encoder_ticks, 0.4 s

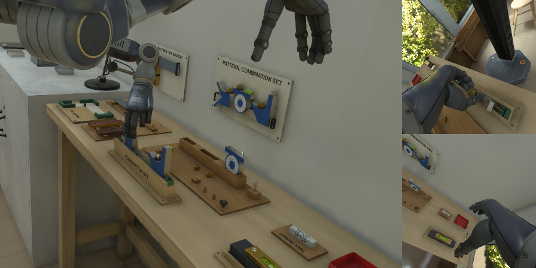R joints -27 107 55 109 -79 -113 -77, 411 -320 442, 0 0 -100, 100 0 0, 96, tips 15 -12 123, 21 106 124, 4 106 125, -13 107 122, -28 104 102. L joints 55 73 -100 78 112 -84 -104, 412 224 102, 0 0 -100, 56 83 0, 20, tips 16 -29 125, 24 -65 125, 6 -64 125, -10 -40 64, -21 -39 58. Torso joints 692. Base. Camera -96 -798 534, 56 75 -34, 82 -56 12
1741,3261,2669,3288,1144,766,1171,96,15,-12,123,21,106,124,4,106,125,-13,107,122,-28,104,102,2672,2882,912,2939,3322,1089,868,20,16,-29,125,24,-65,125,6,-64,125,-10,-40,64,-21,-39,58,692,0,0,2048

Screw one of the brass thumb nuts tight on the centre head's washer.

1741,3261,2669,3288,1144,766,1171,96,15,-12,123,21,106,124,4,106,125,-13,107,122,-28,104,102,2671,2882,912,2938,3322,1089,868,9,15,-32,124,24,-58,125,6,-55,125,-10,-40,66,-21,-39,59,692,0,0,2048
